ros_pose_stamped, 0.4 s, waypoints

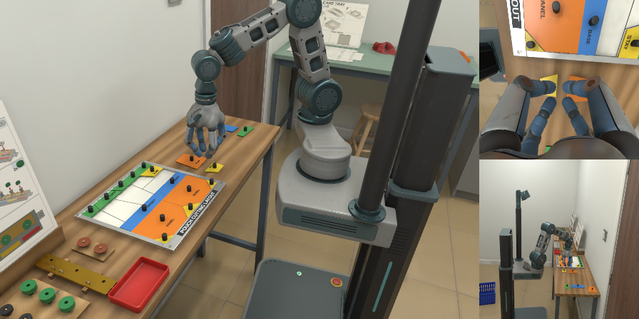R 409 28 70, 1 0 -100, 68 -73 0, 22, tips 0 -21 157, 20 0 157, 0 21 157, -20 0 157. Base. Camera 66 929 634, 22 -82 -53, -96 -27 3
pose: {position: {x: 0.4092, y: 0.0277, z: 0.0699}, orientation: {x: -0.931, y: -0.365, z: -0.005, w: 0.000}}
gripper: {position: 0.0222}
thumb: {thumb_x: 0.0000, thumb_y: -0.0206, thumb_z: 0.1570}
index: {index_x: 0.0205, index_y: 0.0000, index_z: 0.1575}
middle: {middle_x: 0.0000, middle_y: 0.0206, middle_z: 0.1574}
ring: {ring_x: -0.0203, ring_y: 0.0000, ring_z: 0.1571}
base: {forward: 0.0000, left: 0.0000, turn_left: 0.000}

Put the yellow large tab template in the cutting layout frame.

pose: {position: {x: 0.3852, y: 0.0146, z: 0.0688}, orientation: {x: -0.929, y: -0.369, z: -0.001, w: 0.001}}
gripper: {position: 0.0223}
thumb: {thumb_x: 0.0000, thumb_y: -0.0207, thumb_z: 0.1570}
index: {index_x: 0.0209, index_y: 0.0000, index_z: 0.1575}
middle: {middle_x: 0.0000, middle_y: 0.0207, middle_z: 0.1574}
ring: {ring_x: -0.0204, ring_y: 0.0000, ring_z: 0.1571}
